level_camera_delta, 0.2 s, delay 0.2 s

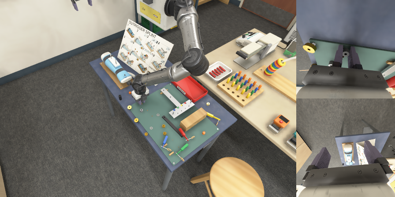R -445 586 1227, 0 100 0, 76 0 64, 94. L -51 912 661, 0 100 0, 82 0 58, 18. Base. Camera 927, 0 80 60, 100 1 0

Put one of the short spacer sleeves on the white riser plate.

L499491501500500500483 B500500500
